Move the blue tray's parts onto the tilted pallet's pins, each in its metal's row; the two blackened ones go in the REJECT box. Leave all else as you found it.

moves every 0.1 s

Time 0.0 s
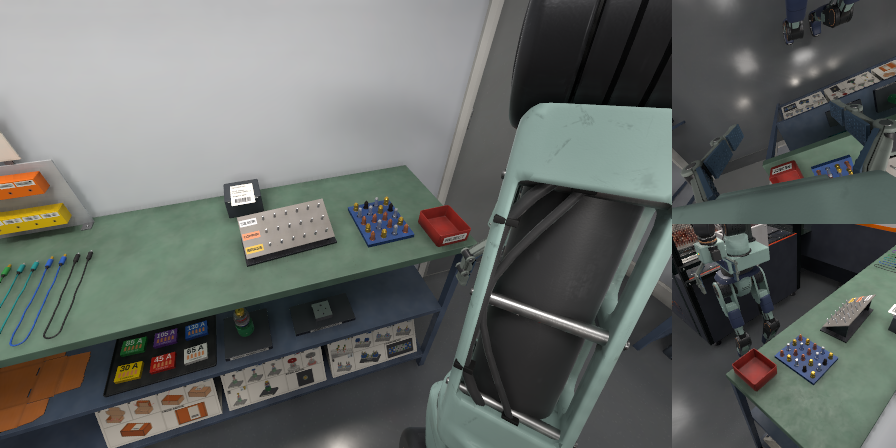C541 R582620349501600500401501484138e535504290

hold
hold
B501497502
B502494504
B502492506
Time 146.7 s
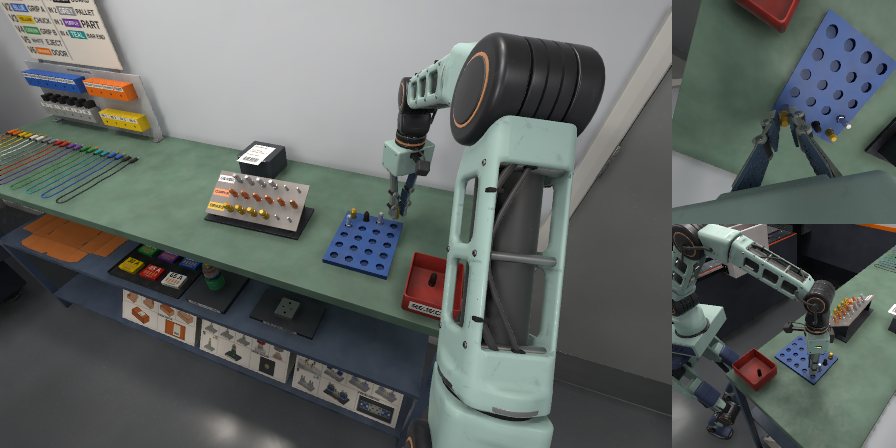C541 R539616402500600500410500457016e540521318

R476455495504499499500
R463463491506498497500
R456474489508497496500
R450484489509496496500
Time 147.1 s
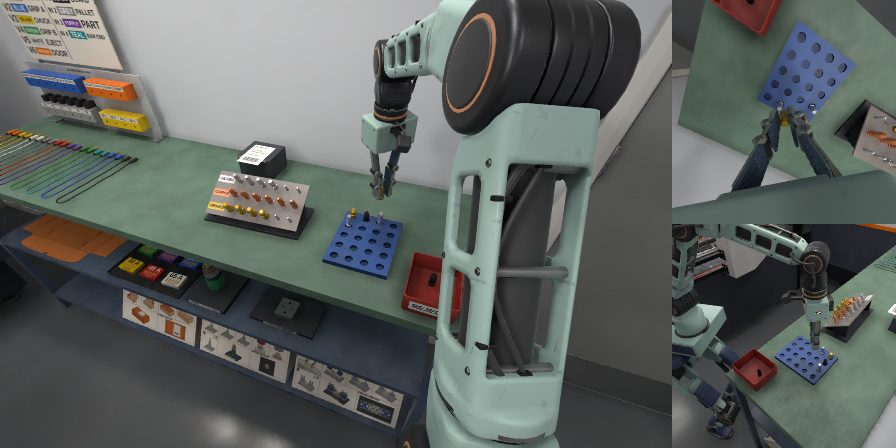C541 R525600399504599510411508454016e532512307

R448490488509496496500
R446494488510496497500
R446496488510496497500
R447497488510497496500
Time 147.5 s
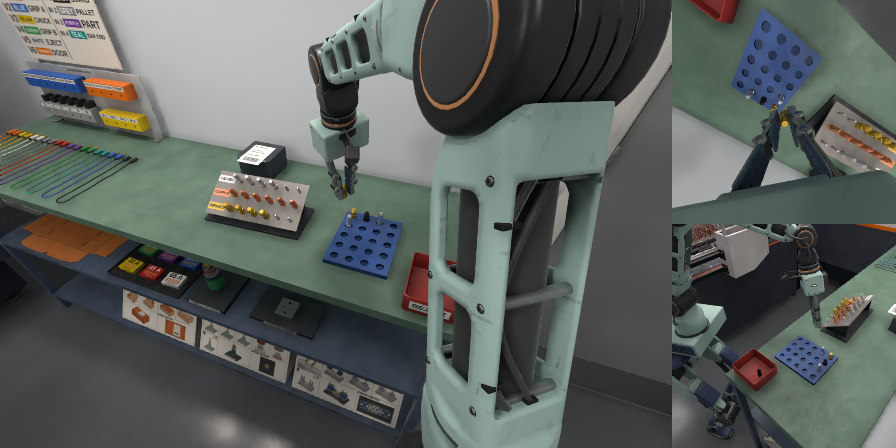C541 R502597394508597525415520451016e525507297

R446499488510497496500
R446500488510496497500
R446503490510496497500
R447507494509496496500
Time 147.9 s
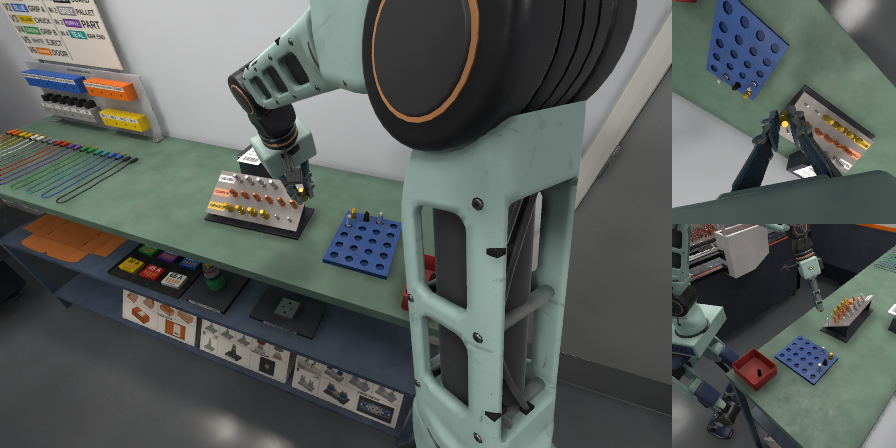C541 R478597389512591540419532451016e517506292

R449514497509496496500
R460522504507497498500
R474527509504498499500
R488525511
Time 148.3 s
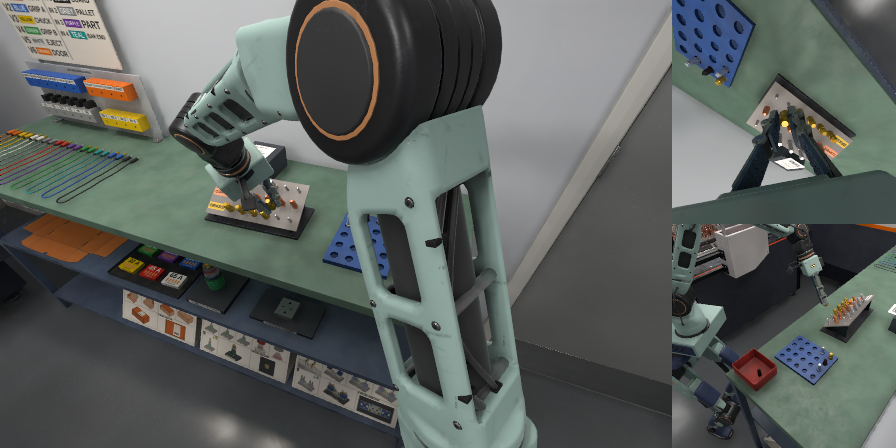C541 R461606390514586549423540451016e507510297

R496517509
R501507504e501503507
R501502501
hold
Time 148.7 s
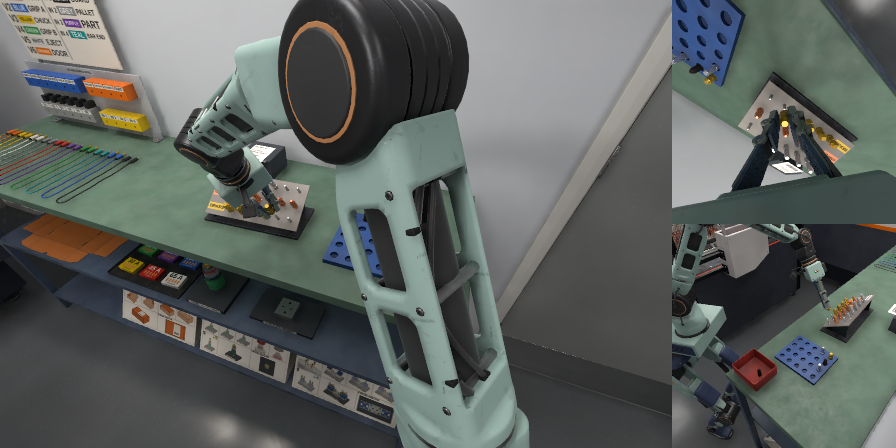C541 R460610392514586549423540451016e506512301

hold
hold
hold
R501506503501501500500
R502512506501501499500
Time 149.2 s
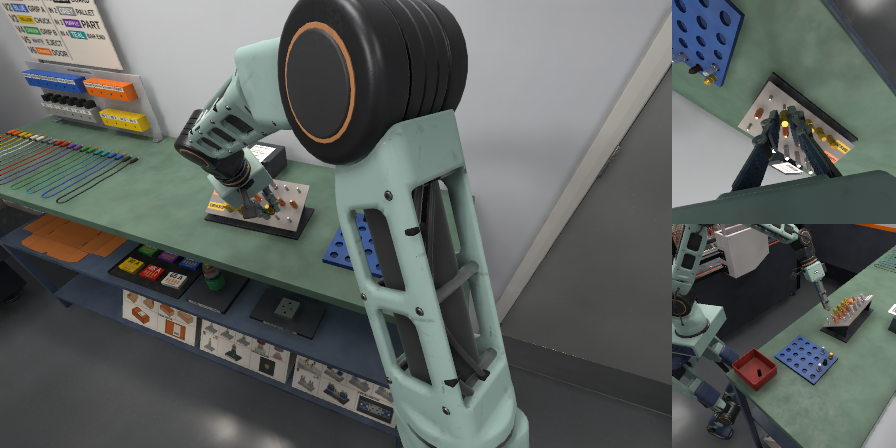C541 R460611393514586549422540452016e505513301

R502512506
R502508505
R502507504
R501508505
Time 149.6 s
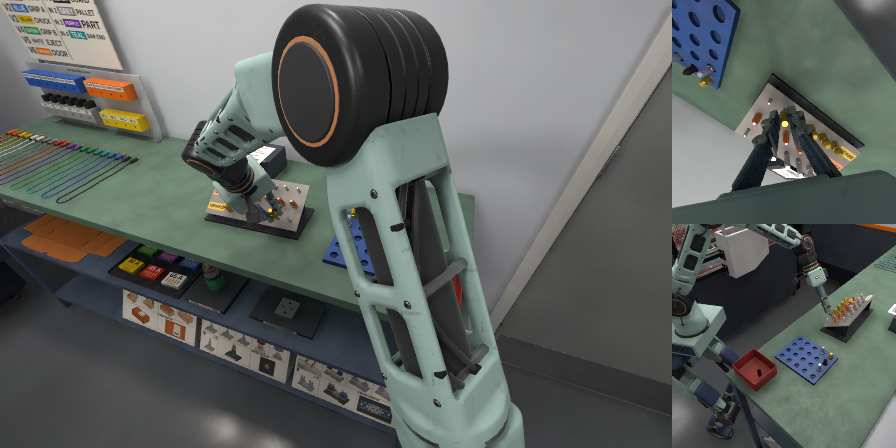C541 R461616395515586550423541452016e504515304

R501510506
R502512507
R502511506
R501507504
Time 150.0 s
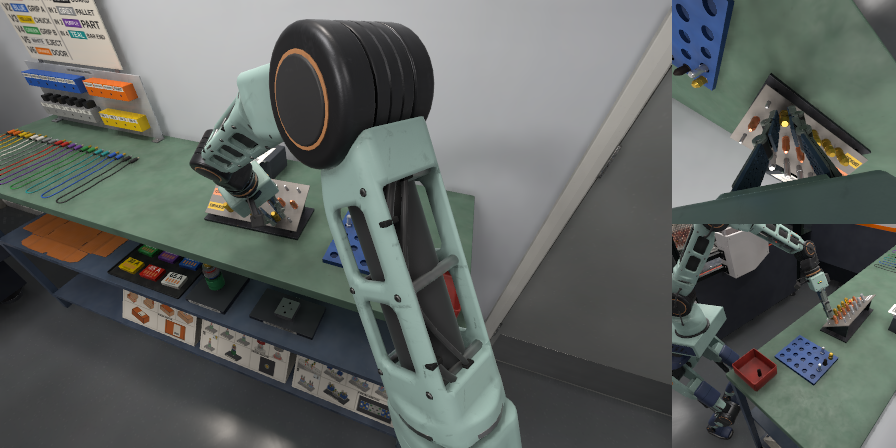C541 R461620397515586550423541452016e502517306

hold
hold
hold
R500500500500500500510
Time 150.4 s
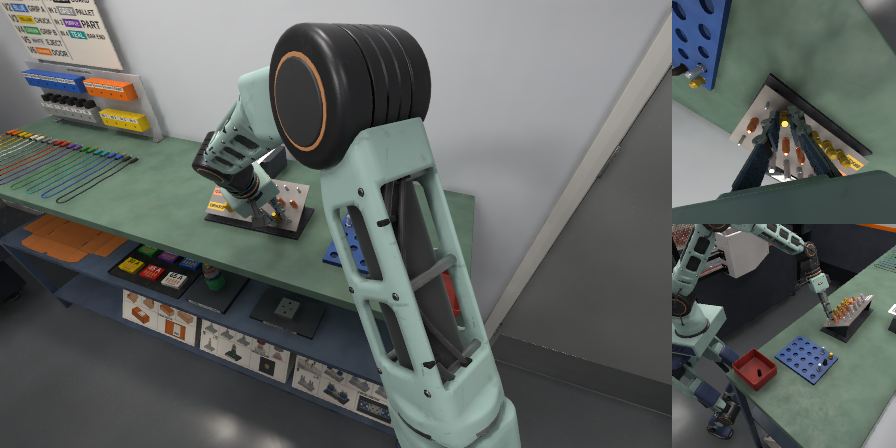C541 R461621398515586550423541452016e502517307

hold
hold
hold
hold
hold
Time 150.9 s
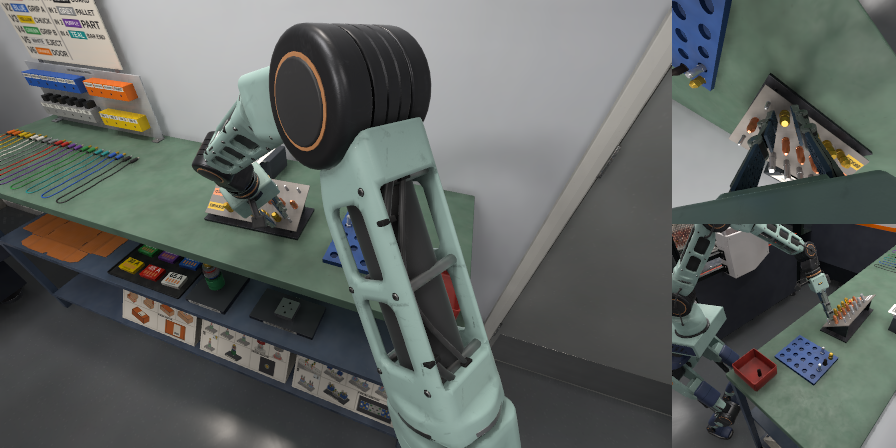C541 R461621398515586550423541452026e502517307

R499494496
R498487492
R497475486
R500467483499500500500
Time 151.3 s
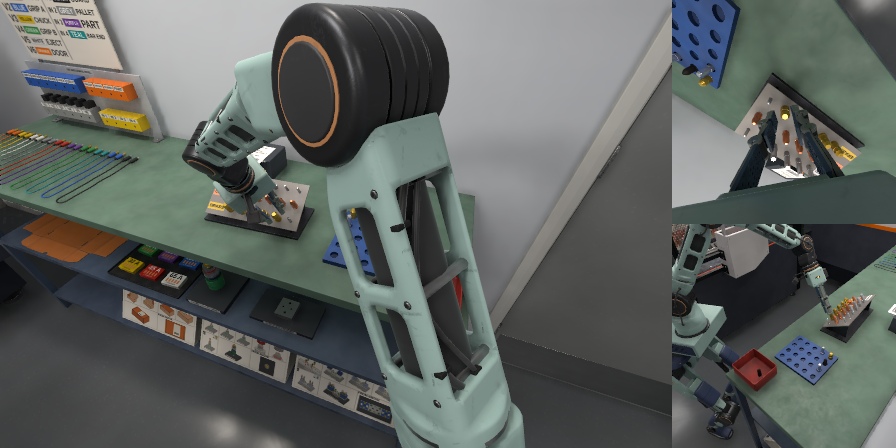C541 R461614394515586550423541452026e504514303

R515466485496501501500
R531471491493503502500
R544481500491504504500
R549491507489504505500
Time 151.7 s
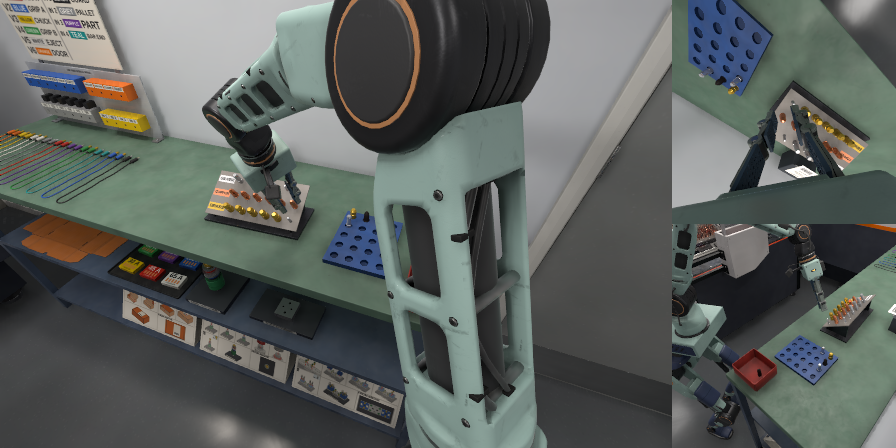C541 R475603391513591540419533451026e513509297

R551498511488504505500
R551501513488504504500
R551503514489504504500
R550505514489504505500
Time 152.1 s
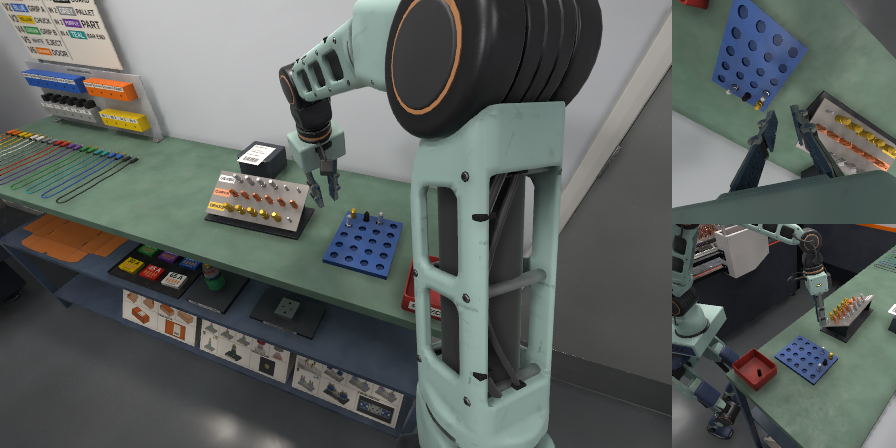C541 R497603397508597523415519452026e522510302

R550507514489504505500
R550508514489504504500
R549511514489504504500
R546514513490504504500
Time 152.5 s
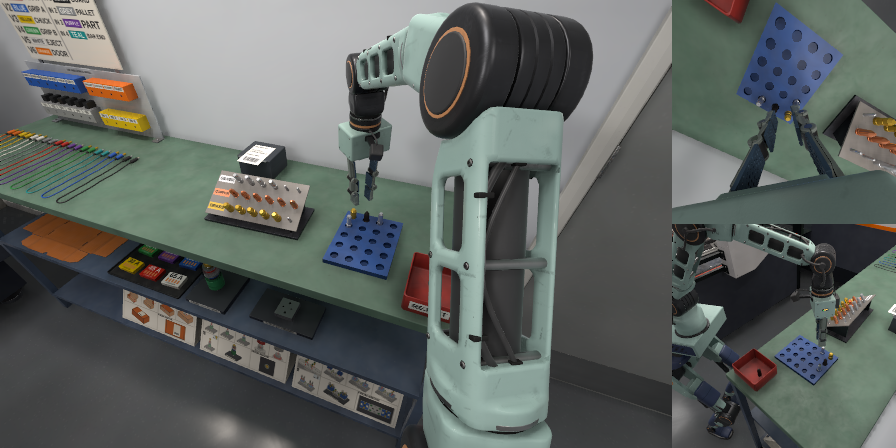C541 R518608403502600506411505455026e531516313

R539518511493503503500
R531521509496502502500
R518519505
R508514503e507506506
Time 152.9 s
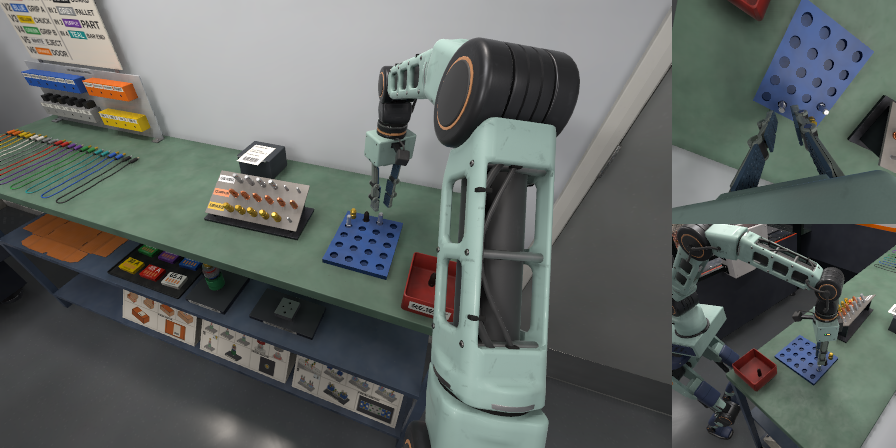C541 R530616406499600500410499457026e537523321

R502508500500500499500
hold
hold
hold
hold
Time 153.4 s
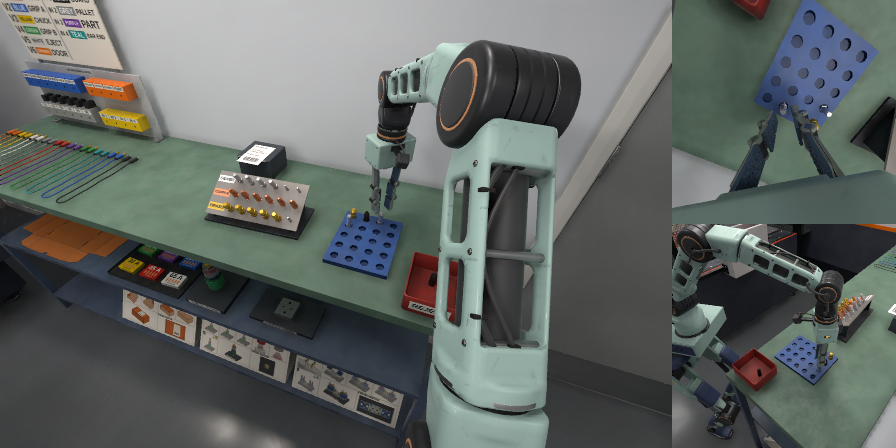C541 R530617406500600500410500457026e538523322

R501504501
R502508502
R502514501
R501516500
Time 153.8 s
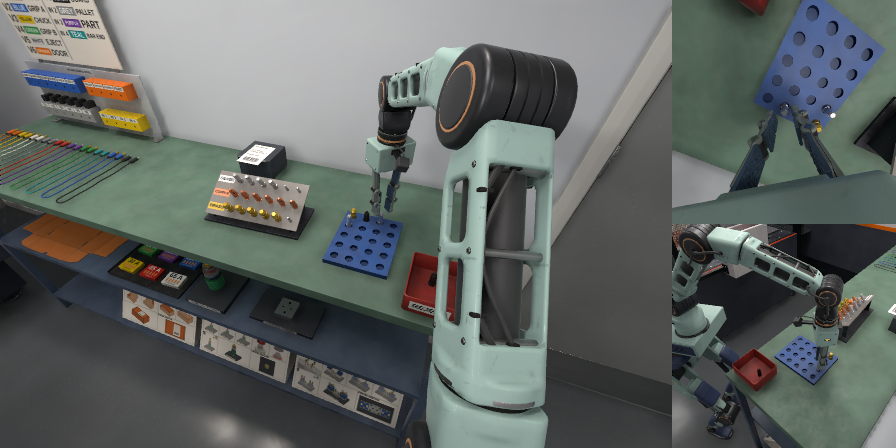C541 R530620406500600500410500457026e538524323

R500516500
R499514500
R499511500
R500507500
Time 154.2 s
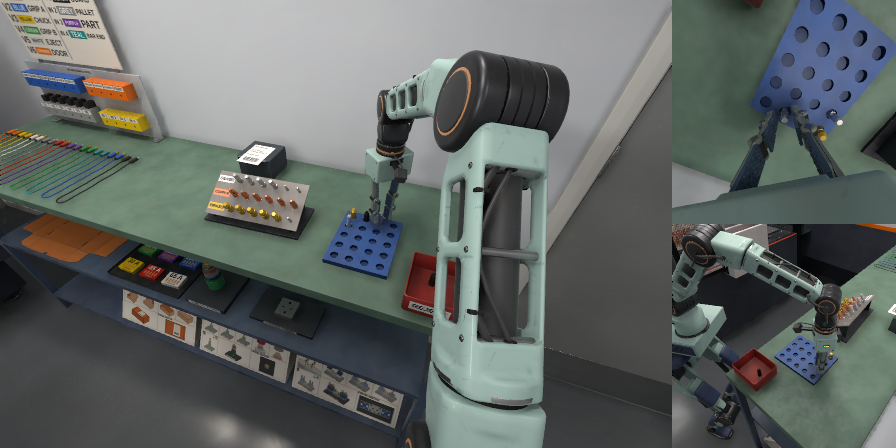C541 R530626407500600500410500457026e538526324

R500504500
hold
hold
R500500500500499500473
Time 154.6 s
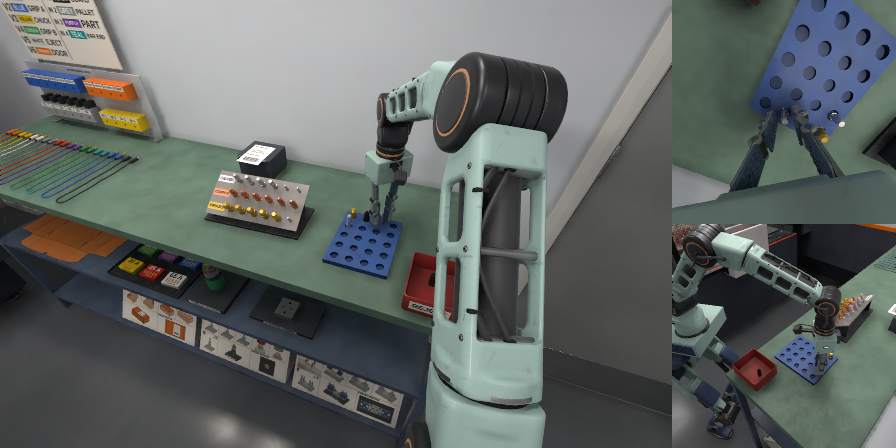C541 R530627407500600500410500457026e538526325

hold
hold
hold
hold
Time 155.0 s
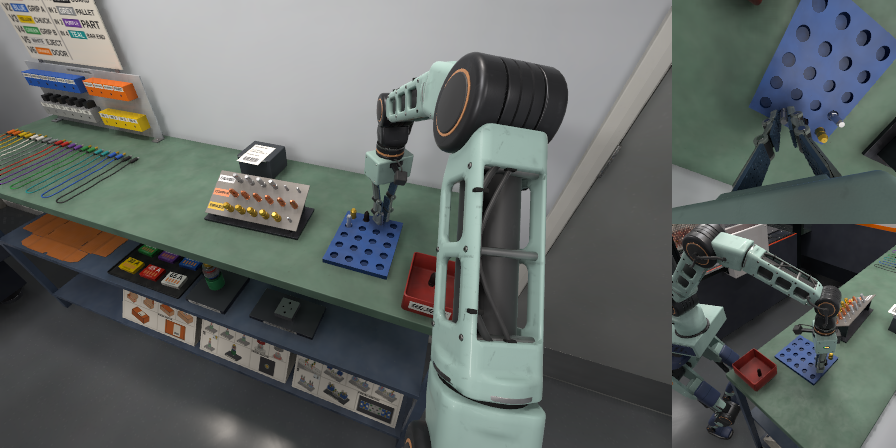C541 R530627407500600500410500456013e538526325

hold
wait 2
R500493500
R500485500
R500473500
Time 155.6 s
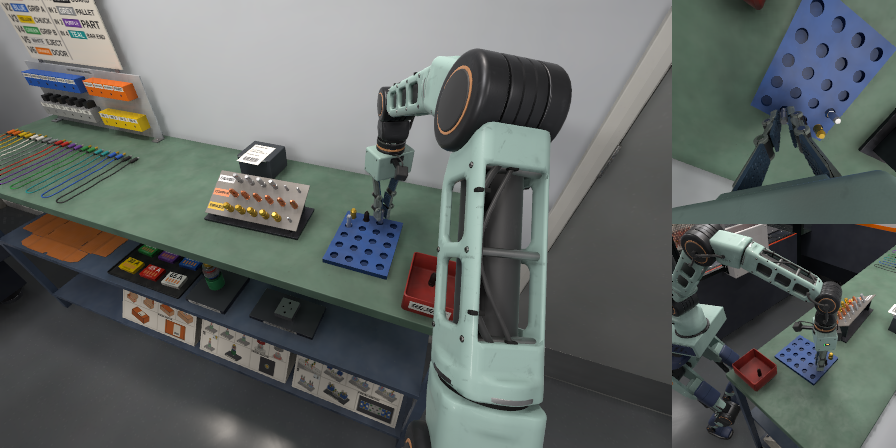C541 R530623406500600500410500456013e538525324

R499463500
R492457499501500499500
R483457500504499498500
R470463500507497497500
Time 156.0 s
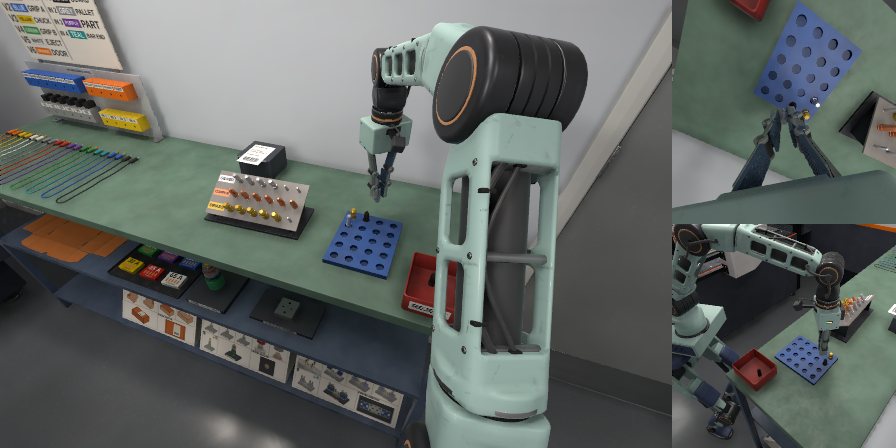C541 R525605406502600505411504455013e536520318

R461473500510496496500
R454481501511496495500
R452487500512496495500
R450492501512496496500
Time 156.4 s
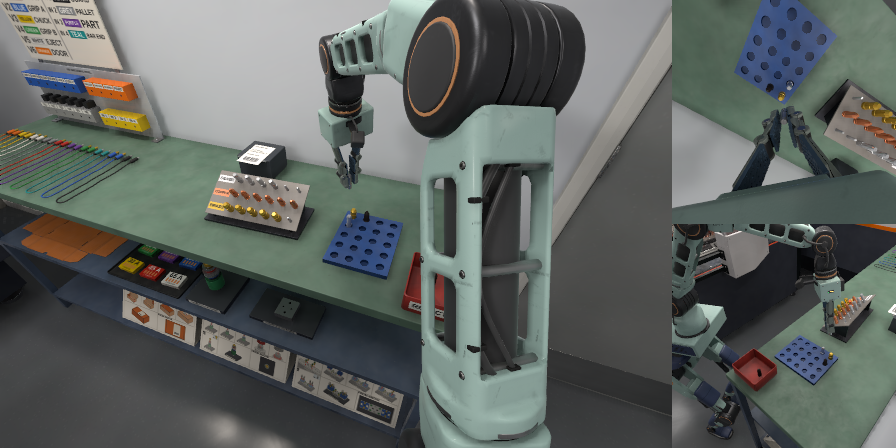C541 R505597406508597522414518452013e527514310

R450494500512495496500
R450496501512495496500
R450498501512496496500
R449499501512496496500
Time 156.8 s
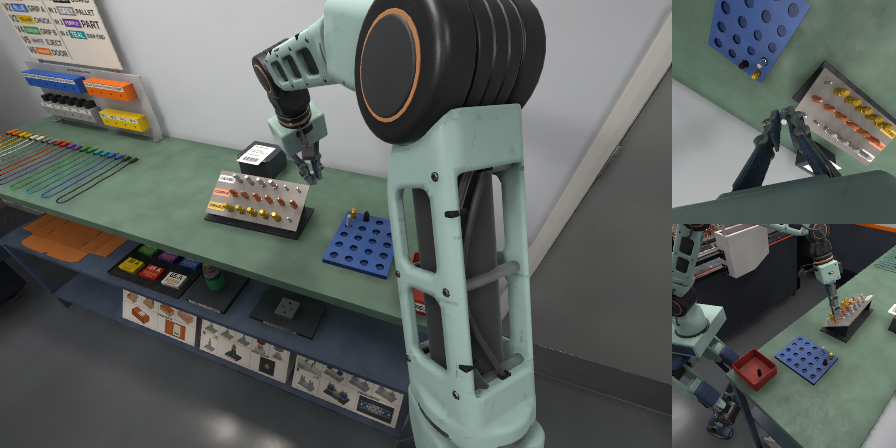C541 R483596407512591539419532451013e517512305

R450500502511496496500
R456502503508497497500
R464504504505498498500
R477506504503499499500
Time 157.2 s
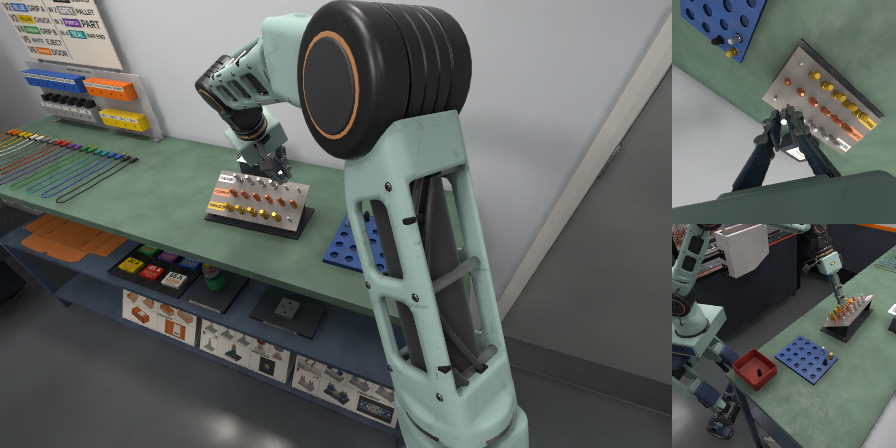C541 R465597408514586549423540451013e508514305

R488507504
R495504503
hold
R500500500
hold
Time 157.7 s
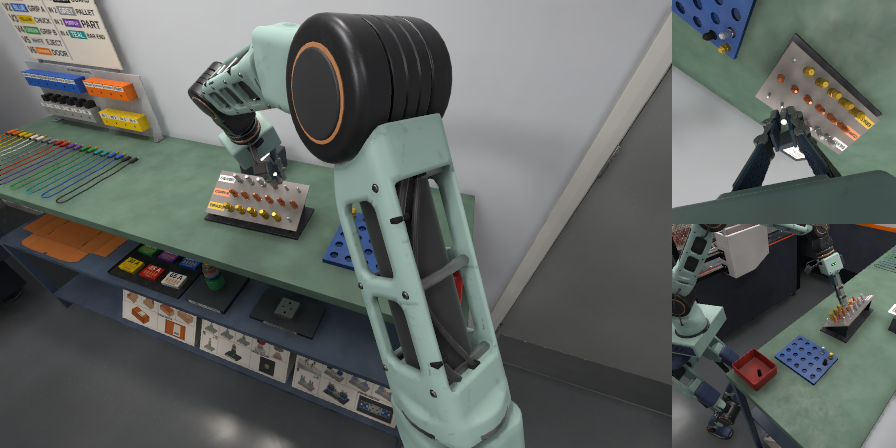C541 R463598409514586550423541452013e505516307

hold
R503505503
R504510507500500499500
R504511508
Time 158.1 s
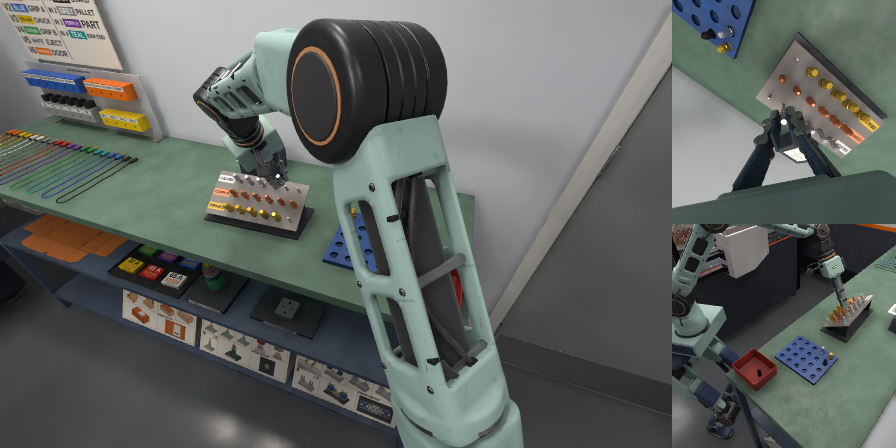C541 R465601411515586550423541451013e505517308

R502509505
R501507504
R501508504
R502510506
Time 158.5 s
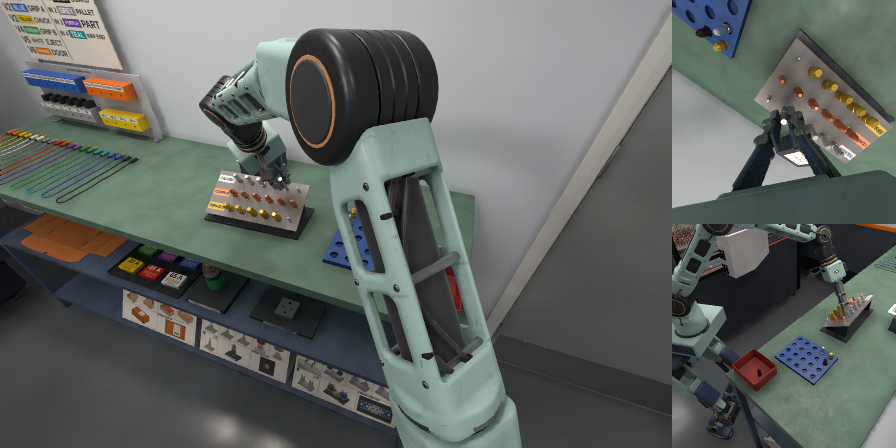C541 R465605413515585550423542452013e504519310

R502512507
R502510506
R501507504e502503506
hold
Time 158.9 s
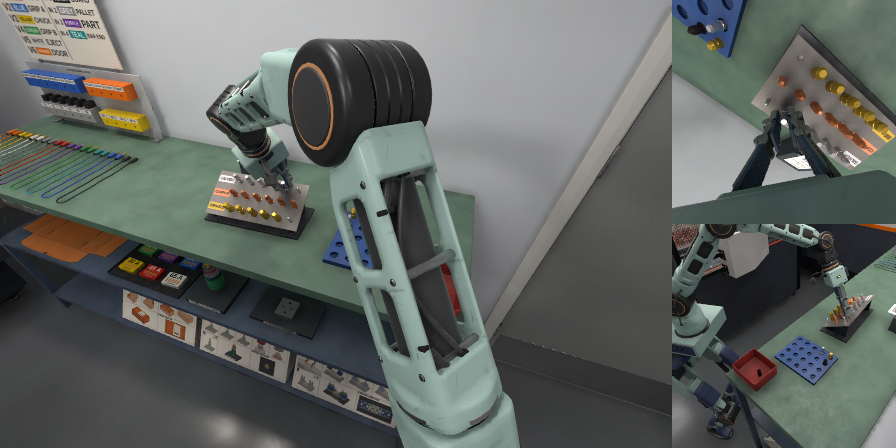C541 R466609415515585550423542452013e504521313

hold
R500500500
hold
R500500500500500500514
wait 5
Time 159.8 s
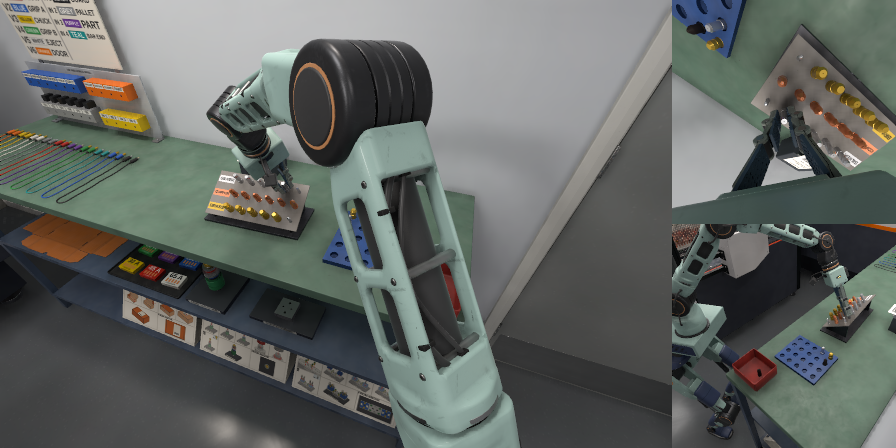C541 R466609415515585550423541452018e504521313

hold
hold
hold
hold
R499494496
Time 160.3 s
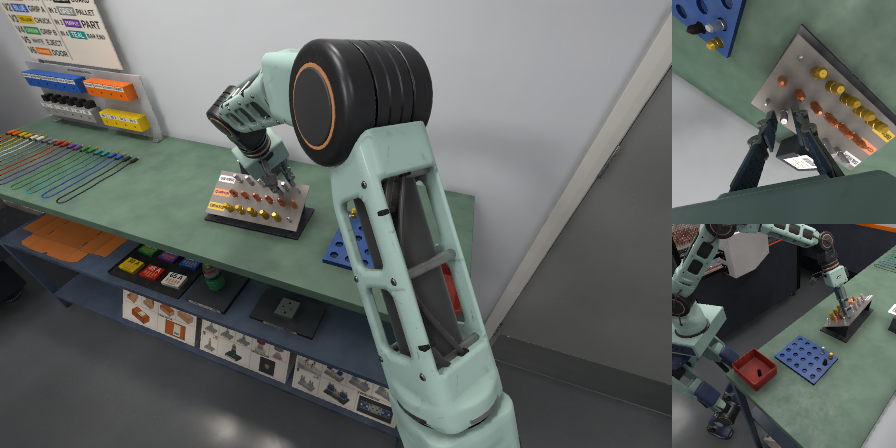C541 R466609415515585550423541452027e504521313

R499487492
R504478487
R513475484498501501500
R531484488494503503500
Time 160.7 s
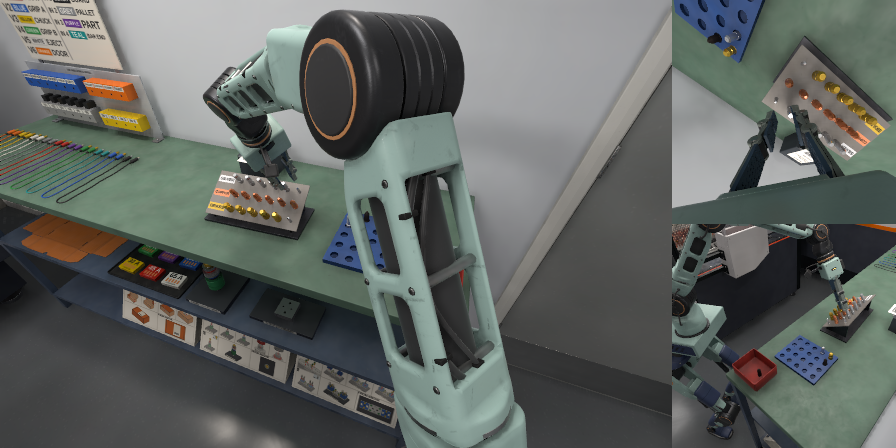C541 R468601410514586549423541452027e508516308

R546497494489504504500
R555506499485505505500
R554508500484505506500
R554510500484505507500
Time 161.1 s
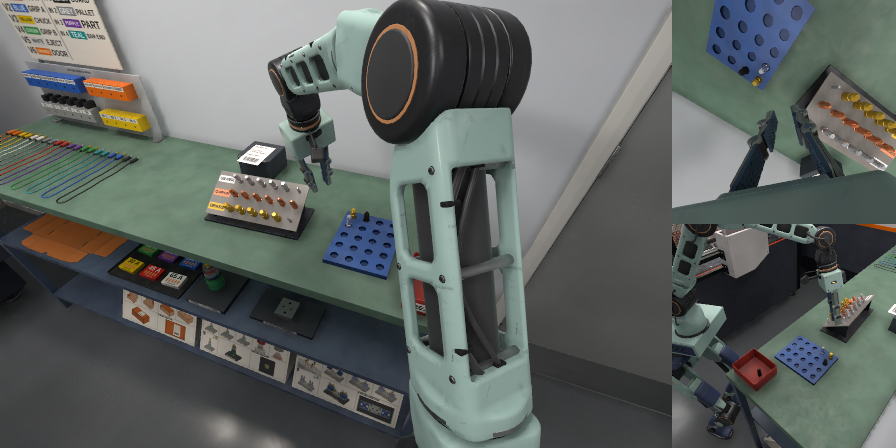C541 R493602409510595528416523451027e519515310

R553511501485505507500
R551515501485506506500
R549520501485506506500
R541525501488504505500
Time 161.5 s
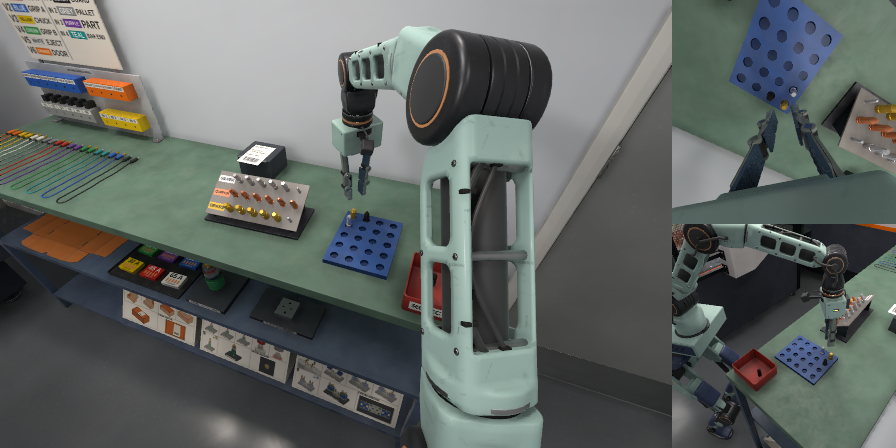C541 R515609409501600506411504455027e530521319

R530527500492503503500
R516522500496502501500
R507517500498501500500
R502508500
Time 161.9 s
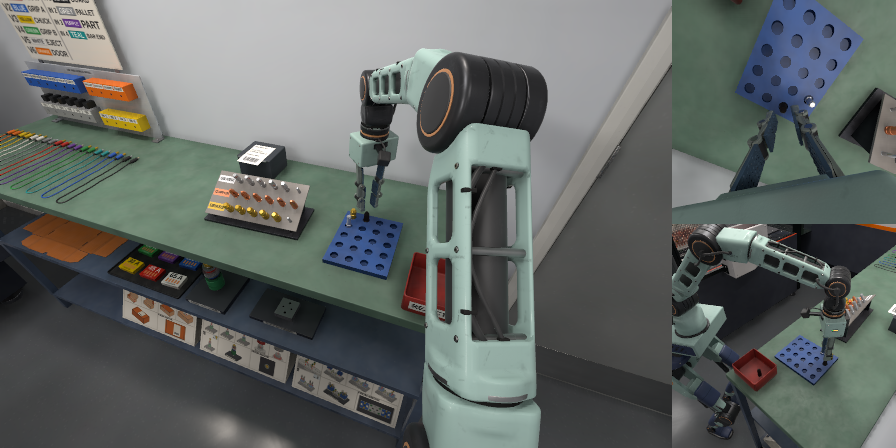C541 R521618409499600500410499457027e534526325

hold
R500500500
hold
hold
R501504501
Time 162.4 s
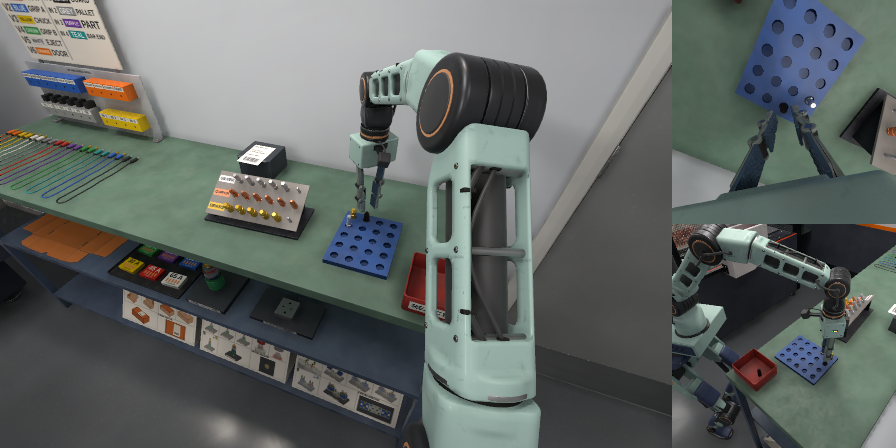C541 R521618409500600500410500457027e534527325

R502509501
R501514501
R500517501
R500516500
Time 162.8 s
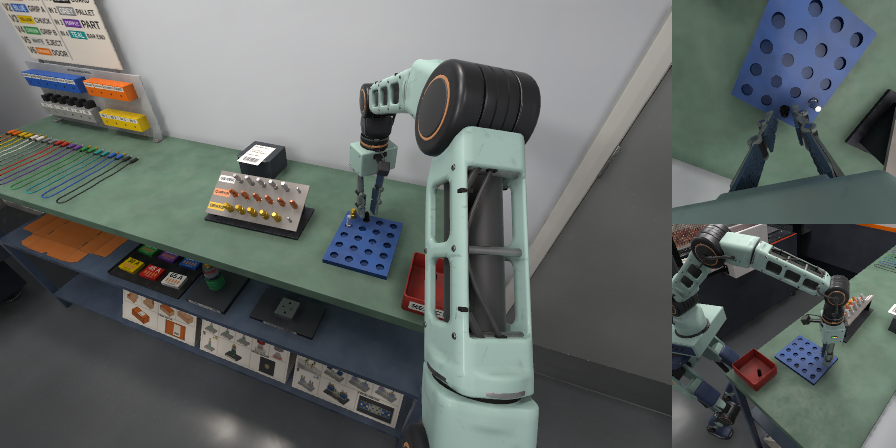C541 R521624410500600500410500457027e534528327

R500514499
R500511500
R500507500
R500503500
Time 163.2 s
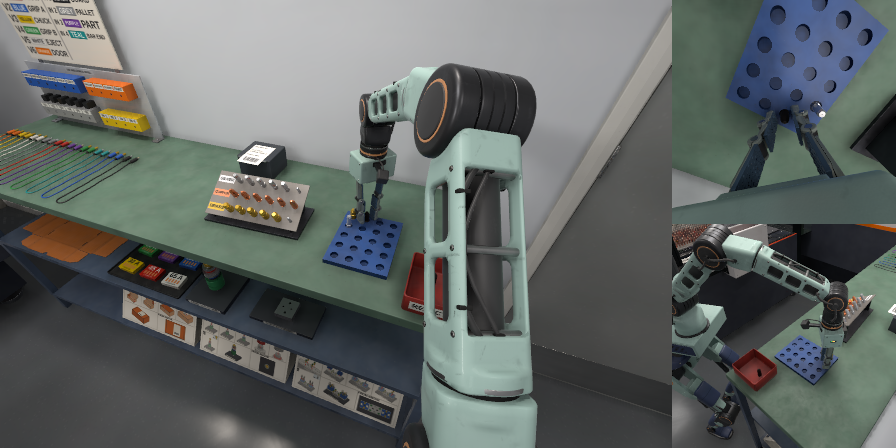C541 R521629409500600500410500457027e534529328

hold
hold
R500500500500500500473
hold
hold
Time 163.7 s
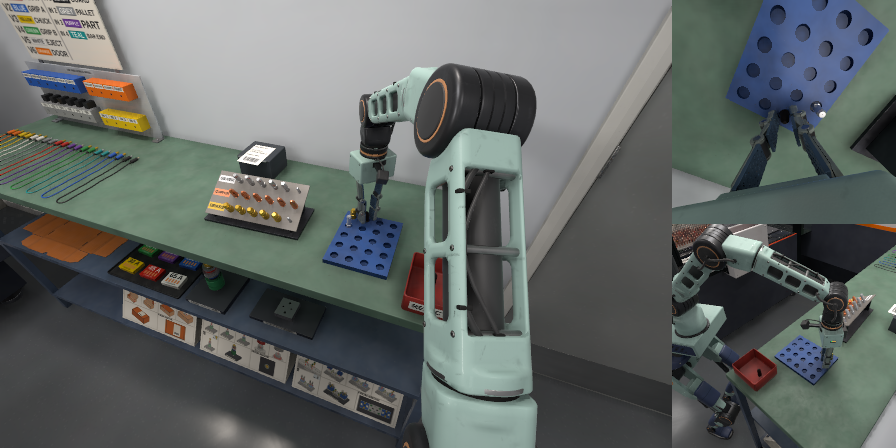C541 R521629410500600500410500457016e534529328

hold
hold
hold
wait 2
R500493500
